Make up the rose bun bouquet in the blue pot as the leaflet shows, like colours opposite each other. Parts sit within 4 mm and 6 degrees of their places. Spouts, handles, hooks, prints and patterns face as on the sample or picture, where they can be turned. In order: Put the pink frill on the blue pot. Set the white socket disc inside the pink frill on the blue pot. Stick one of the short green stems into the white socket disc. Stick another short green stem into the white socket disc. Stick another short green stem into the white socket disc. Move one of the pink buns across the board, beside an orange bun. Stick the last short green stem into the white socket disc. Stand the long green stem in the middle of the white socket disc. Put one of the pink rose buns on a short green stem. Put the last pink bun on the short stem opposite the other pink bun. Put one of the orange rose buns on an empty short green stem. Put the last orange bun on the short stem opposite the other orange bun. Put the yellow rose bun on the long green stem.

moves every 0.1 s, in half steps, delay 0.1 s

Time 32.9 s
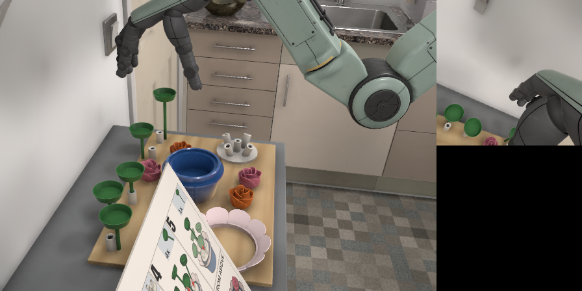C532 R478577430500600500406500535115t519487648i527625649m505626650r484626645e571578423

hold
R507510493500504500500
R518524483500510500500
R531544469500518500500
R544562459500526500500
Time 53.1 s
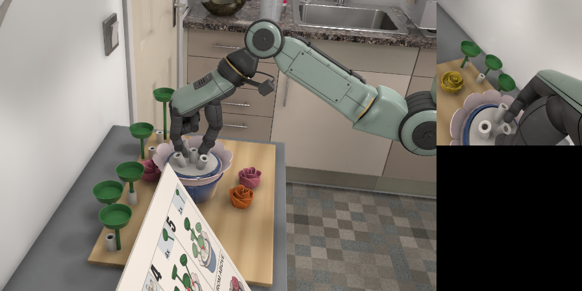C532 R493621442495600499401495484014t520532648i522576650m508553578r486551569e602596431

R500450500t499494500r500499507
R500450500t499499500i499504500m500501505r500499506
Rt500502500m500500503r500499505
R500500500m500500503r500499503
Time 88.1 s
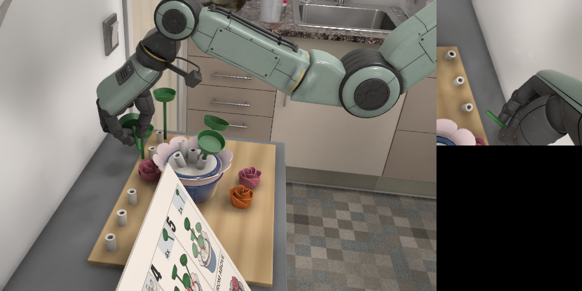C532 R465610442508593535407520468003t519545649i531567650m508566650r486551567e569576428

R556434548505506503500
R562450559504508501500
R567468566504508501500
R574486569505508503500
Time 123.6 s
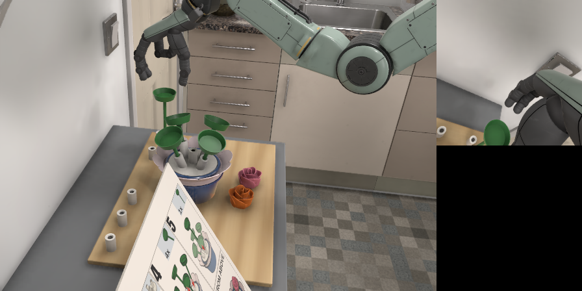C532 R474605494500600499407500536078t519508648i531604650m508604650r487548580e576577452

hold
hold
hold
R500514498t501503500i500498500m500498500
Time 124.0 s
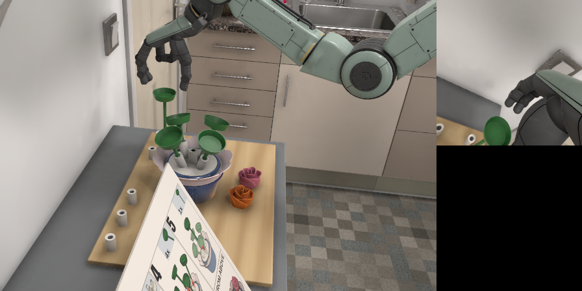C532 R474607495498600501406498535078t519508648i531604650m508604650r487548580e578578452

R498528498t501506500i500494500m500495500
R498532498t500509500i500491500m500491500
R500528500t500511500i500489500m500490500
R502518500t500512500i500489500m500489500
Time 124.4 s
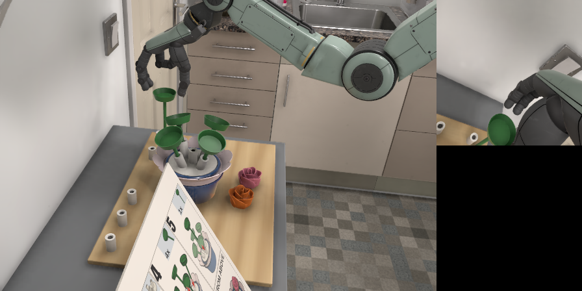C532 R474612495498600501406498535068t520513648i531599650m508600650r487548580e579579451

R500506500t500502500i500499500m500499500
Rt500505500i499498500m500497499r500500498
Rt501509499i499497500m500496499r500500496
Rt501511499i499494500m500494499
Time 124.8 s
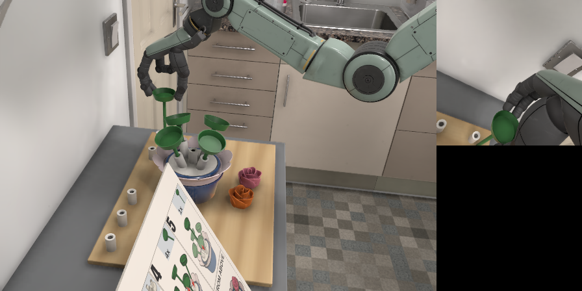C532 R474614495498600501406498535054t519520649i531592650m508593650r487548579e579579451

Rt501510499i500493499m500493499r500500496
Rt500510499i500493499r500500497
Rt500511499m500493499r500500497
Rr500501497
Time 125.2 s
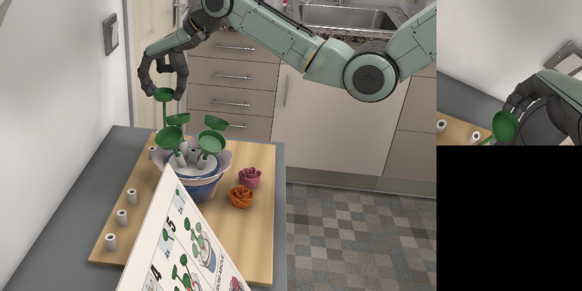C532 R474615495498600501406498535049t520522649i531590650m508590650r487548574e579579451

Rt500512498r500501497
R500498500
R500492500r500501497
R500476500
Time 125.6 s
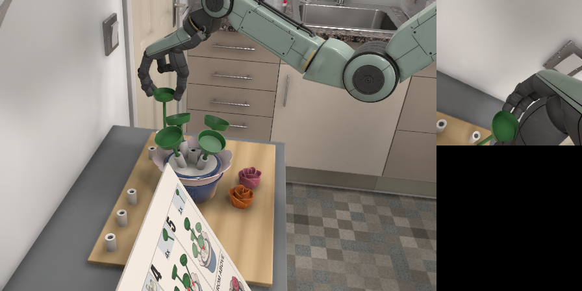C532 R474614495498600501406498535048t519522649i531589650m509590650r487549571e579579451

R502458500
R508438497t501511498r500502498
R517424493
R529416489
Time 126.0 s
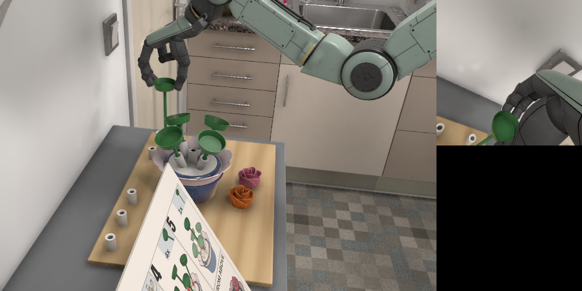C532 R475606495498600501406498535048t519522649i531589650m509590650r487551568e578578452

R538412484
R543412479
R547414474
R548418468
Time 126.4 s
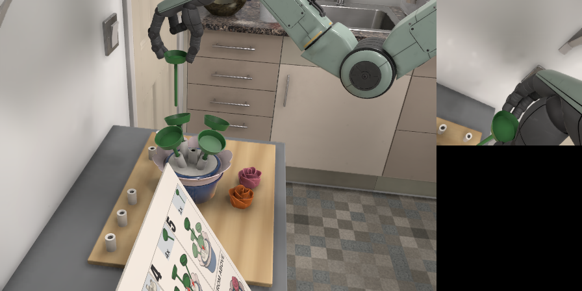C532 R482587491497600501406497535048t519522648i531589650m509590650r487552567e578578452

R548424460
R550442447
R548460434
R537480417
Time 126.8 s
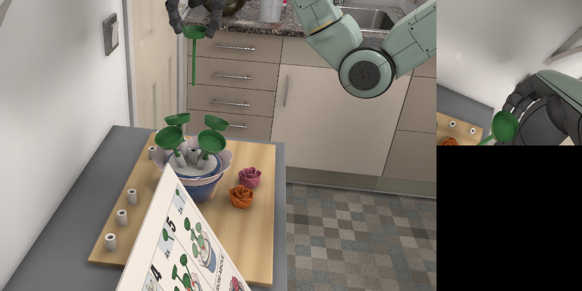C532 R493571482497600501406497535048t519522648i531589650m509590650r487552567e577578451

R523494405
R506502400
R490504398
R479518404
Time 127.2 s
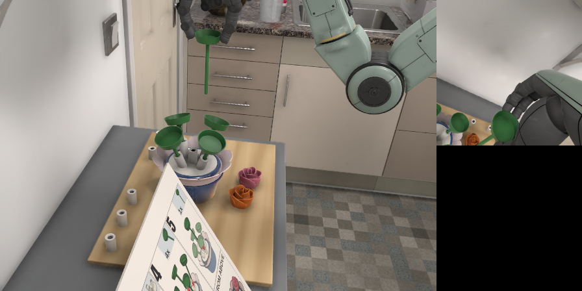C532 R499568463497600501406497535048t519522648i531589650m509590650r487552567e578581441

R476534415
R482556438
R490570461
R495564483
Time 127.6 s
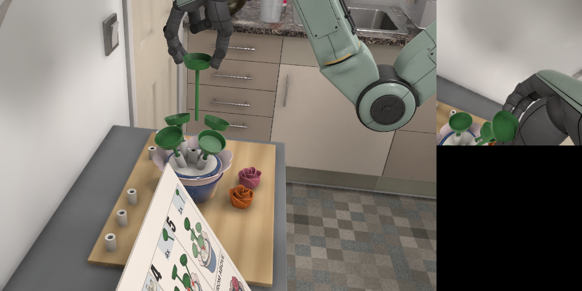C532 R494576444498600501406498535048t519522648i531589650m509590650r487552567e580585430

R499544496
R500524500
hold
hold
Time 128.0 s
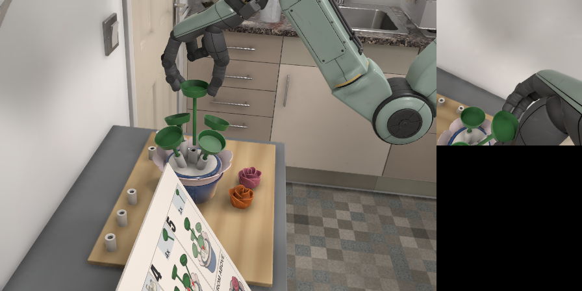C532 R494586442498600501406498535048t520522648i531589650m509590650r487552567e586589428

R502498500500500502500
hold
hold
R498504502
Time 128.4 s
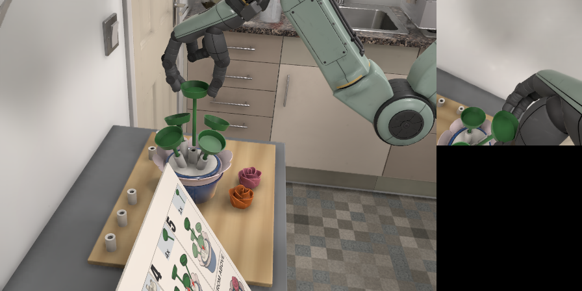C532 R494586442497600501406497535048t520522648i531589650m509590650r487552567e587589428

R498508502498500502500
R500512502
R502514502
R502518500
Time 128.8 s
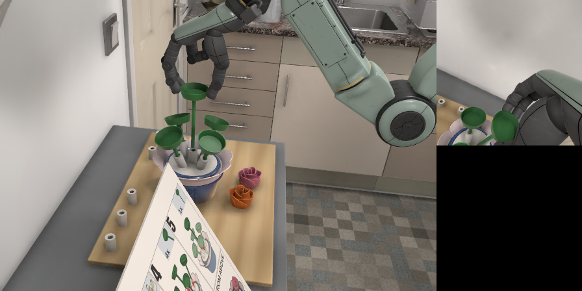C532 R494588442496600500406497535048t520522648i531589650m509590650r487552567e588590428

R500520500
R500524500
R500530500
R500528500
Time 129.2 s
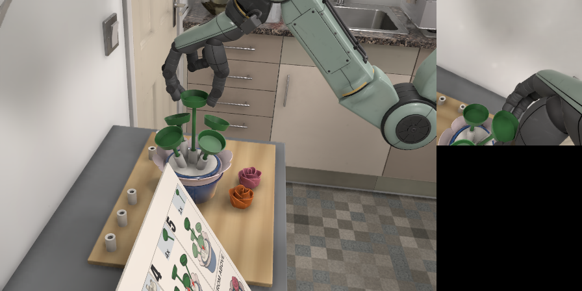C532 R494592442496600500406497535048t520522648i531589650m509590650r487552567e591591428

R500522500
R500514500
hold
R500504500
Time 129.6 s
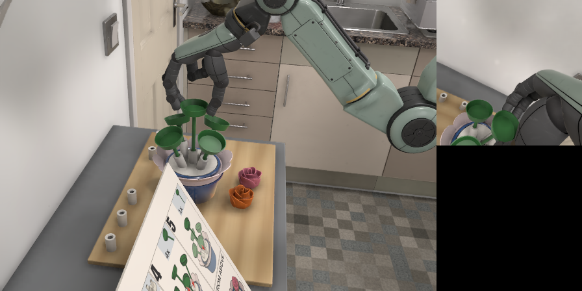C532 R494596442496600500406497535048t520523648i531589650m509590650r487552567e593592428

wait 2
R500500500
R500498500
hold
R500498500
R500498500
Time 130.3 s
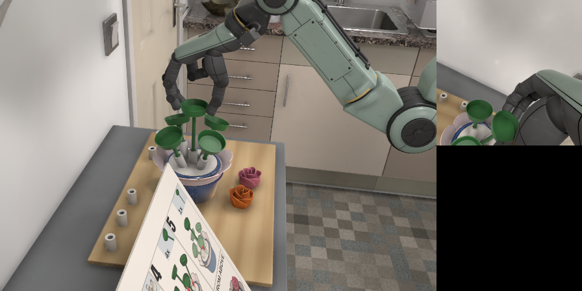C532 R494596442496600500406497535048t520522648i531589650m509590650r487552567e593592428

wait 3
R500498500500498500500t501506499i500497499m500497499
R500498500500494500500t500501500i500499500m500499500
Rt500499500i500501500m500501500
hold
Rt500499500i500501500m500501500
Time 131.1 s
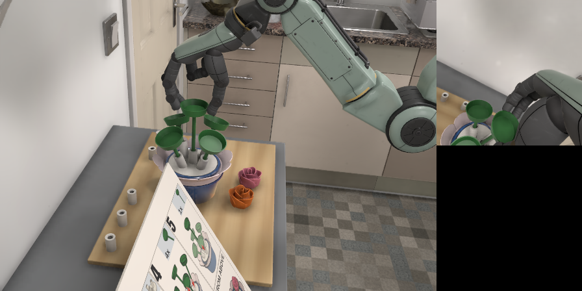C532 R494596442497600500405497532051t520521648i531590650m509591650r487552567e593592428

Ri500502500m500501500
Rt500496500i500506500m500506500r500500501
R500496500t500491500i500509500m500509500r500498505
R500478500t500489500i500510500m500511500r500498506
R502460502i500508500r500499506
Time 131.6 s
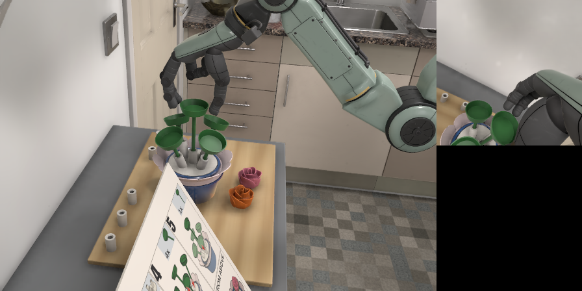C532 R494595442496600500405497532065t520514648i531598650m509598650r487551570e593592428

R510454511500508500500r500499507
R522458523500518498500r500499506
R543474540500526498500r500498505
R561494553500532498500
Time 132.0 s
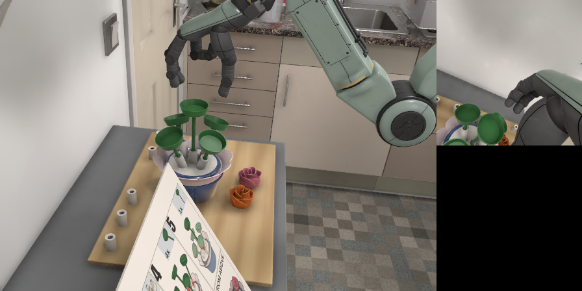C532 R497585446496600500409497541077t520508648i531604650m509604650r487549578e589590429

R576506545500536498500
R583510523500536498500
R579522502499534496500
R567538487499534496500
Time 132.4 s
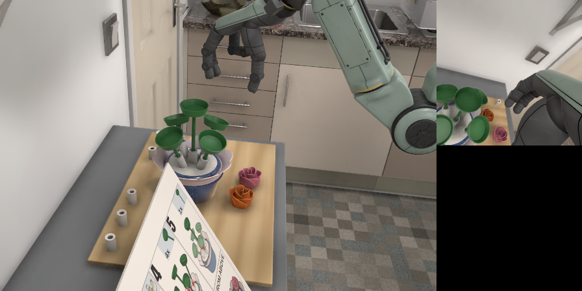C532 R514587454497600500423497564077t520508648i531604650m509604650r487548580e597594429

R548568484501532496500
R533592489501530496500
R521604495500528498500
R512606496500526498500
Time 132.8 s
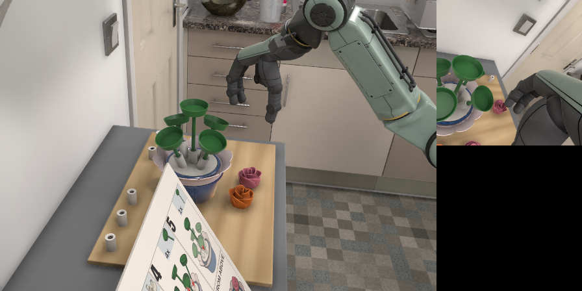C532 R524603451499600500441499581077t520508648i531604650m509604650r487548580e611599424

R506600497500522498500
R504594499500520500500
R504574499500516500500
R502548498500510500500
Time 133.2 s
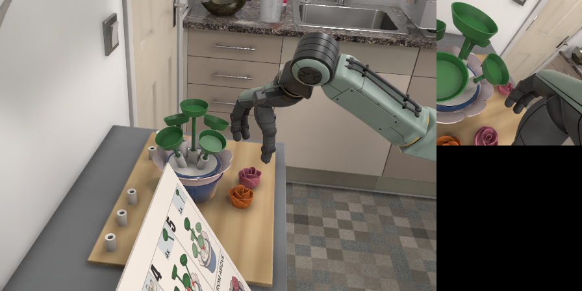C532 R525625451500600500455500589077t520508648i531604650m509604650r487548580e621601423

R500524500
hold
R500500500
hold
R500502500t500503500i499498500m500498500
R500514500t500506500i499495500m500495500
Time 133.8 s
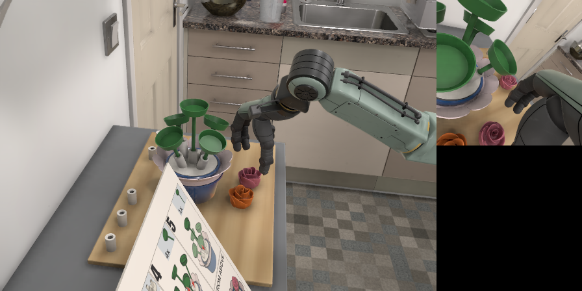C532 R525629451500600500458500591077t520508648i531604650m509604650r487548580e623602422

R500528498
R498538498t500505500i500495500m500495500
R498542500t500505500i500495500m500494500
R500534500i500495500
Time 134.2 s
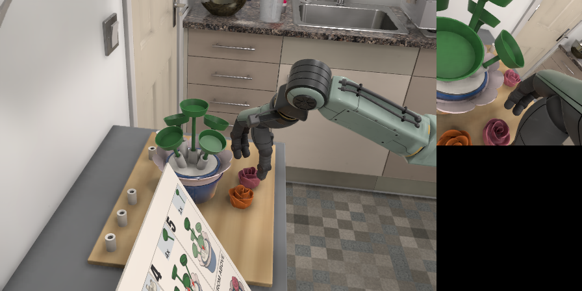C532 R525635450500600500458500591066t520514648i530599650m509599650r487548580e624602422

R502522500t500504500i500495500m500494500
R502510500t500504500i500495500m500494499
R500502500t500504500i500495500m500494500
Rt500504500i500495500m500494500
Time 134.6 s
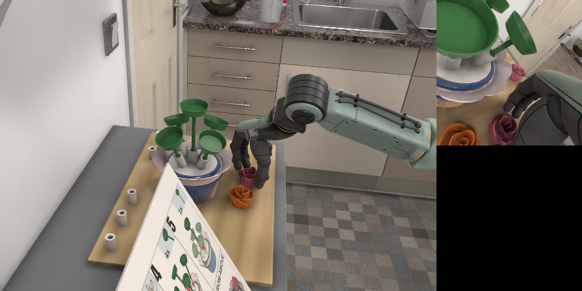C532 R525640450500600500458500591055t520518648i530593650m509592650r487548580e626602422

Rt500504500i500495500m500495500
R500500500t500504500i500495500m500494500
Rt500499500i500495500m499500500
Ri500498500
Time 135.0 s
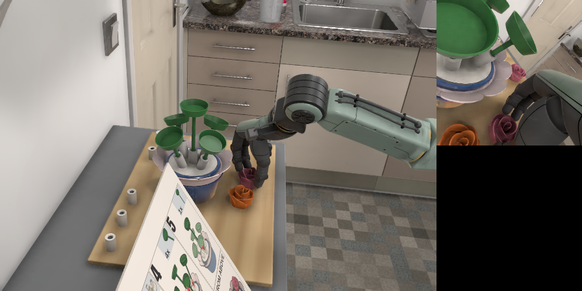C532 R525640450500600500458500591046t520521649i530587650m509587650r487548580e626602422

R500498500t500504500m500498499r500501499
R500480500t500508500m500496499r500500497
R504456499t500508499i500499499r500500496
R515434496496492499500i500497499m500496499
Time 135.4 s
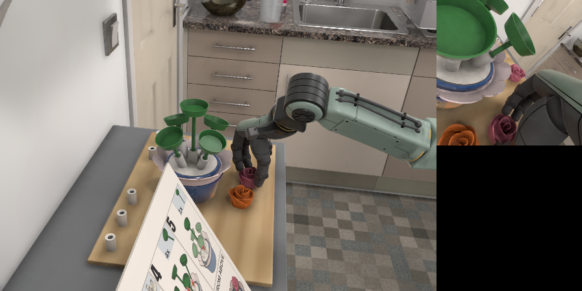C532 R525638450500600500458500591045t520521649i531586650m508586650r487549578e625602422

R527418494491480497500i500496499m500495499r500500496
R530410499489474498500
R522408509488470498500m500496499r500501497
R501416522486468498500
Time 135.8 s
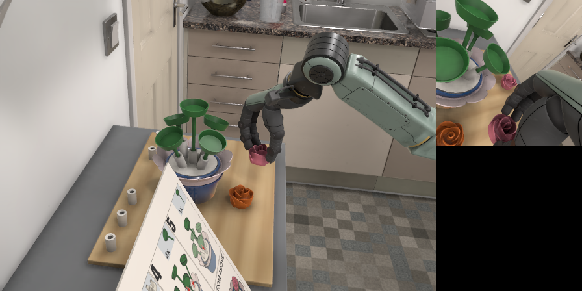C532 R530621449501600495447504585043t520523648i531585650m508585650r487548574e626602423

R482432537487466496500
R458452555487466496500i500498500r500501499
R439466564488466498500
R427474560488466498500
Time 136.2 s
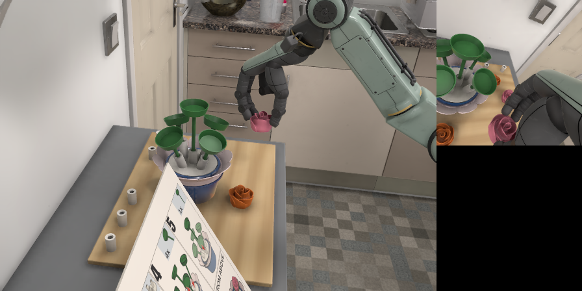C532 R527606457505599486427513567042t520523648i531584650m508584650r487549572e613599429

R418480547486468498500
R411482528486468500500
R408482508488468500500
R407482486488468500500
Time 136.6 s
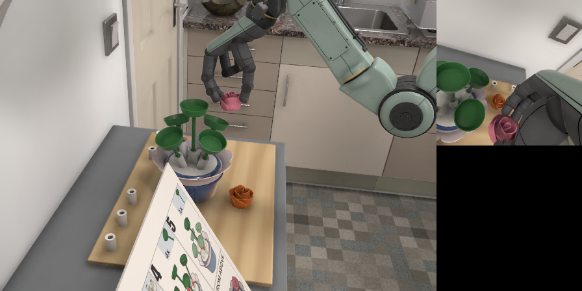C532 R509601467512597477413521544042t520523648i531584650m508584650r487550571e594591442

R407484472488468500500
R413490463488468500500
R423496460488470500500
R448508468490478502500t501505500
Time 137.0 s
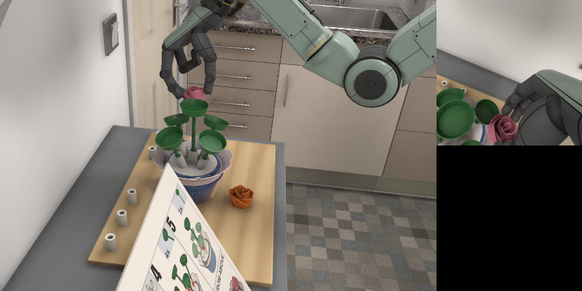C532 R489598462520594472405526518042t520523648i531584650m508584650r487550571e577579448

R472516478494486503500
R490514487
hold
R502500498
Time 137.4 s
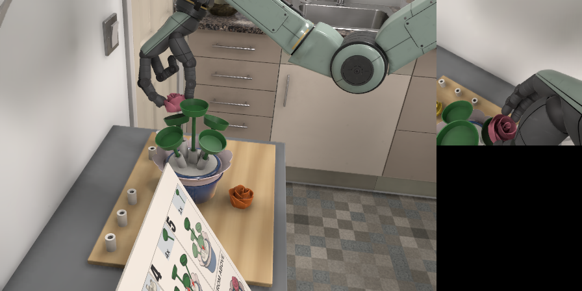C532 R482600457524592470404526505041t520524649i531584650m508584650r487550571e571574448

hold
R500502498
R499510496
R501516494498500498500
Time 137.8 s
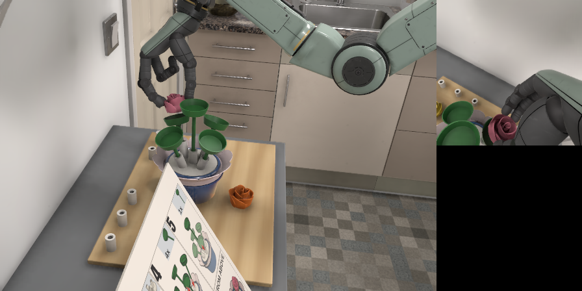C532 R482600457523593470404526505041t520524649i531584650m508584650r487550571e572574448

R505518493
R505518493
R503514495
R502508498
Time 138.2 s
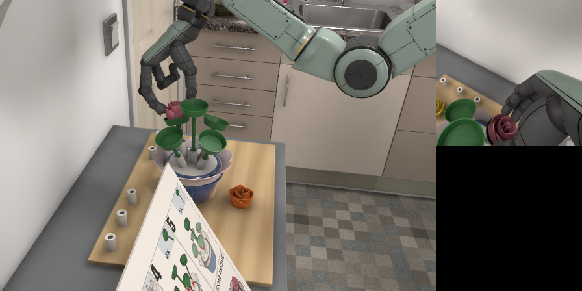C532 R483604456524592469404527505041t520524649i531584650m508584650r487550571e573576447

R502504500
R502502500
hold
hold
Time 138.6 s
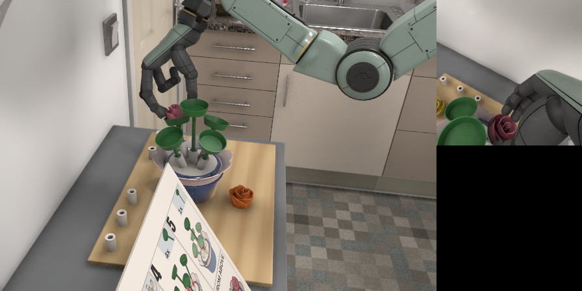C532 R483605455524592469404527505041t520524649i531584650m508584650r487550571e574576447

R500502498500498502500t500502500i500499500m500499500
R500502498498496502500t500499500i500500501m500500501
R500502500498496500500i500501500m500501500
Rt500499500
R500500500t500499500i500501499m500501499
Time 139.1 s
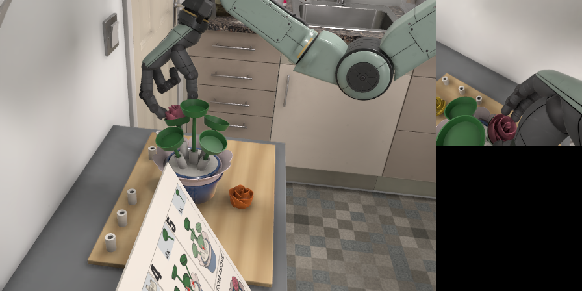C532 R483605455524592469403526503043t520523649i531585651m508585650r487550571e574576447

Rt500499500i500502500m500502500
Rt500495500i500505500m500506500
R500496500t500492500i500510500m500510500r500499504
R495480507t500490500i500512500m500512500r500499506
R490464514t499490500i500512500m500512500r500499506
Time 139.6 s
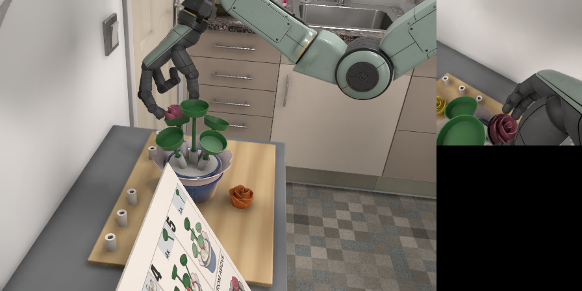C532 R483605455524592469404526503050t520520649i531588650m508589650r487550572e573576447

R493462517502502502500t499493500i500509500m500509500r500499504
R501474522507504503500r500500503
R518502536511510506500t500499500
R536532549518514509500r500500501
